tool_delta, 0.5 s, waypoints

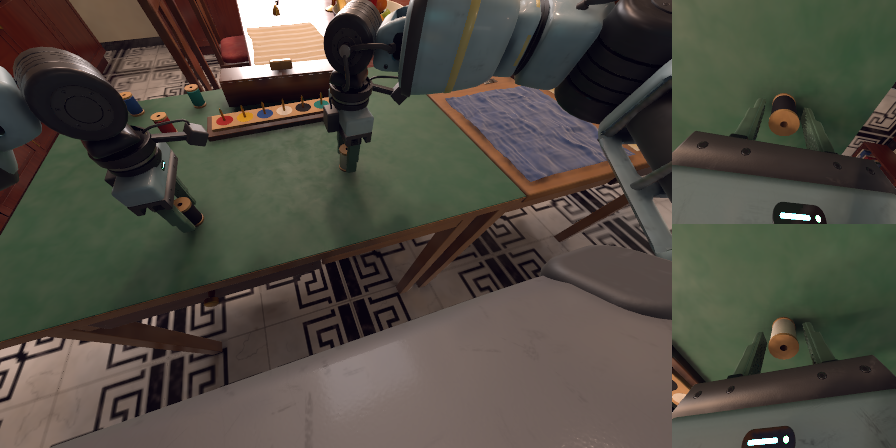R 23 330 386, -1 100 0, 29 0 -96, 52. L -272 332 238, 0 100 0, 30 0 -96, 51. Base. Camera 1139, 0 84 54, 100 0 0

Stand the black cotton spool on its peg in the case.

R500500499500500500471 L500500499500500500449
